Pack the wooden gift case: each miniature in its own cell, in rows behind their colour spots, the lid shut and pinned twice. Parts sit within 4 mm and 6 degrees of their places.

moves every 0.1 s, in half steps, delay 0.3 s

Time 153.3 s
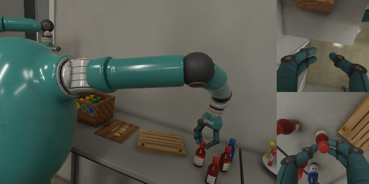C517 R585606440494599508442490581017t500483646i512517647m488517647e543519383 L375567545500600500469500405028t500523645i512478647m488478646e309516512

Rt500507497i500495498m500495498
Rt500512495i500491496m500490496
Rt500517492i500487494m500487494
R500496500
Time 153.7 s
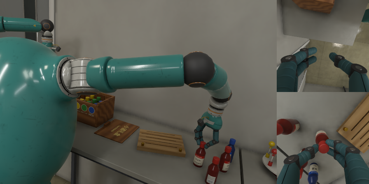C517 R585606440494599509442490581014t500484646i512514648m488515648e543519383 L375567545500600500469500405028t500523645i512478647m488478646e309516512

R498480501500502500500t500516493m500487495
R493460506
R470444520500508500500
R445438535500514500500
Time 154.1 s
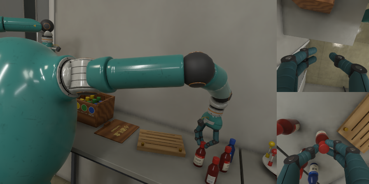C517 R585606440494599508442490581010t500485645i512513647m488514646e543519383 L375567545500600500469500405028t500523645i512478647m488478646e309516512

R426448547500518500500
R415462554500520500500
R410470557499520502500
R408474560501522502500
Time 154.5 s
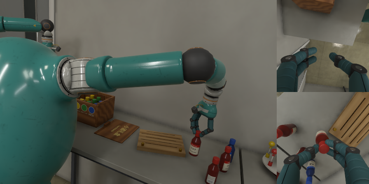C517 R577594445495599509448490585010t500486645i512513647m488514647e542517380 L375567545500600500469500405028t500523645i512478647m488478646e309516512

R408476560501522502500
R408476558501522502500
R408474560500522500500
R408474560500522500500e509494549 Le500498500
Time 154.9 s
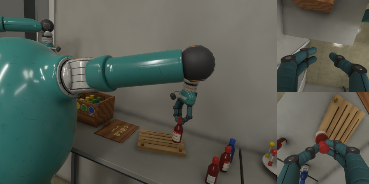C517 R555588459496600509464490593010t500486645i512513647m488514647e542515382 L375567545500600500469500405028t500523645i512478647m488478646e309516512

R408474558501522502500e507492558
R408474558501522502500e506494562
R408476558501524502500e504496576
R408476558501524502500e499492581
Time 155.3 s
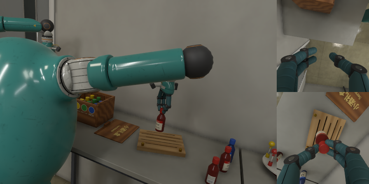C517 R538583470498600509477491597010t500486645i512513647m488514647e544515389 L375567545500600500469500405028t500523645i512478647m488478646e309516512

R406476558501522502500e493490589
R406474558500522500500e489490590
R408476558500522500500e482488594
R408474558501522502500e473484594
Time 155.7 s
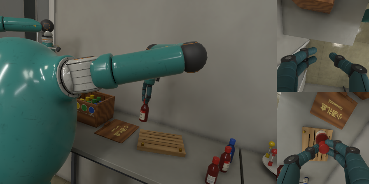C517 R516577484499600509496491599010t500486645i512513647m488514647e544513409 L375567545500600500469500405028t500523645i512478647m488478646e309516512

R408474558501522502500e465482594
R408476558500522500500e457482594
R407474556500522500500e450482590
R407476556501522502500e442482586
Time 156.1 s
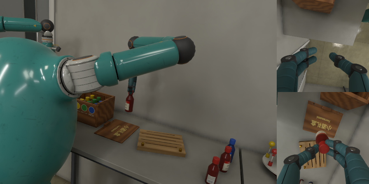C517 R499573494501600509510491599010t500486645i512513647m488514647e541511425 L375567545500600500469500405028t500523645i512478647m488478646e309516512

R408476558501522502500e437482581
R408476558500522500500e428482579
R407476556500522500500e422482573
R407474556502520499500
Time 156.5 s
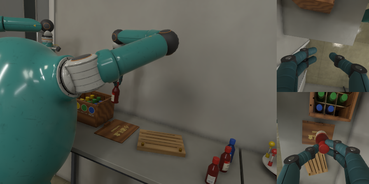C517 R477567508502600508528492596010t500486645i512513647m488514647e526506449 L375567545500600500469500405028t500523645i512478647m488478646e309516512

R409474555502520501500
R409476555501522502500
R410476557500522500500
R407476556500522500500e392492545
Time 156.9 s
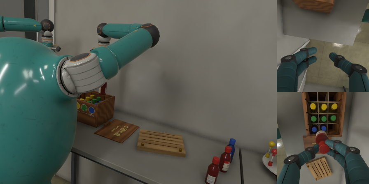C517 R460562519504600508541491591010t500486645i512513647m488514647e513503461 L375567545500600500469500405028t500523645i512478647m488478646e309516512

R407484556500520500500e388498538
R413496552502520499500e389510534
R433526543502516499500e416524525
R456550530502512501500e447532518
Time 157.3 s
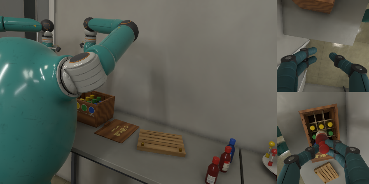C517 R437557533505600506556492582010t500486645i512513647m488514647e485502475 L375567545500600500469500405028t500523645i512478647m488478646e309516512

R479556516
R495542505
R500524500
hold
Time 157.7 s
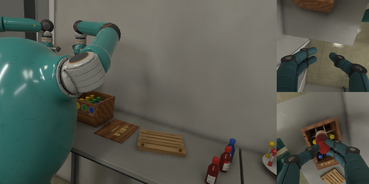C517 R427565540505600506564492576010t500486645i512513647m488514647e472508479 L375567545500600500469500405028t500523645i512478647m488478646e309516512

R500498500
hold
hold
hold
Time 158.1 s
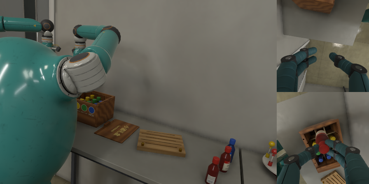C517 R427569540505600506564492577010t500486645i512513647m488514647e472510480 L375567545500600500469500405028t500523645i512478647m488478646e309516512

R500514500499500498500
R500532500
R498548501499500498500
R498554501
R498560501
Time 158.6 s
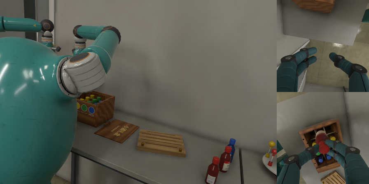C517 R427571540506600506564491577010t500486645i512513647m488514647e472511480 L375567545500600500469500405028t500523645i512478647m488478646e309516512

R500564500e500528508
R500574500e498532509
R500580500
R500574500
